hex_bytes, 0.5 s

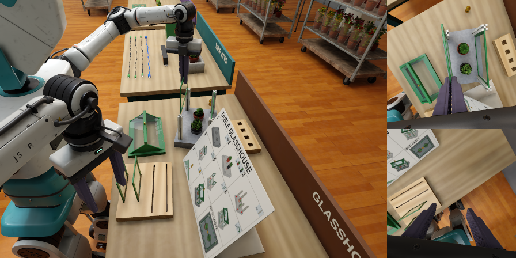R -183 466 307, 0 100 0, -55 0 -84, 72. L -24 483 865, 0 100 0, 99 0 -13, 3. Base. Camera 768, 2 66 75, 100 -3 0

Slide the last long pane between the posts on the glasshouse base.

8008008008008008006FC8008008908017FF80FFFD800800800
